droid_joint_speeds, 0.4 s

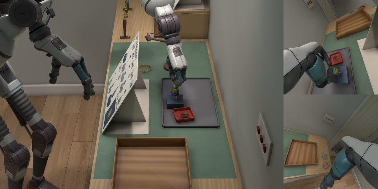R joints 104 58 -46 108 -113 96 -141, 729 -329 420, 0 0 -100, 100 0 0, 119, tips 21 -14 152, 30 130 154, 6 130 155. L joints 136 53 -129 98 92 -29 9, 788 264 116, 1 1 -100, -82 58 0, 2, tips 24 -41 134, 28 -72 135, 9 -56 79. Torso joints 450. Base. Camera 1518 -1173 1150, -44 70 -56, 85 52 -2

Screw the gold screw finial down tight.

[0.00, 0.00, 0.00, 0.00, 0.00, 0.00, 0.00, 0.00, 0.000, 0.000, 0.000, 0.000, 0.000, 0.000, 0.000, 0.000, 0.000, -0.46, 0.02, 0.64, -0.38, 0.99, -0.57, -1.91, 1.00, 0.000, 0.000, 0.000, 0.000, 0.000, 0.000, 0.000, 0.000, 0.000, 0.000, 0.000, 0.000, 0.000]
